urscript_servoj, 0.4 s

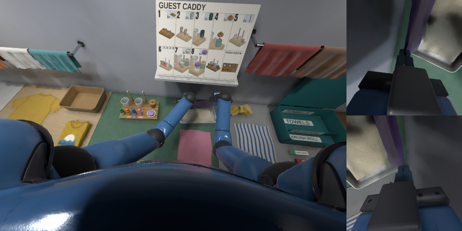R joints 7 18 81 7 -67 -103, 659 -263 145, 53 5 -85, 84 6 53, 4. L joints -32 28 65 -21 -67 -49, 641 -54 145, 53 5 -84, -84 -7 -54, 4. Torso joints 794. Base. Camera 95 4 900, 47 3 -88, 7 -100 0
servoj([0.1249, 0.3066, 1.4164, 0.1218, -1.1748, -1.7894]) # right
rq_move(243) # right
servoj([-0.5666, 0.4921, 1.1264, -0.3631, -1.1759, -0.8599]) # left
rq_move(244) # left
set_torso([0.794])
set_base([0.000, 0.000, 0.0000])

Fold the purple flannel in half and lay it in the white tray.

servoj([0.1274, 0.2679, 1.4606, 0.1077, -1.2138, -1.7895]) # right
rq_move(244) # right
servoj([-0.5811, 0.4568, 1.1761, -0.3420, -1.2225, -0.8608]) # left
rq_move(251) # left
set_base([0.000, 0.000, -0.0001])
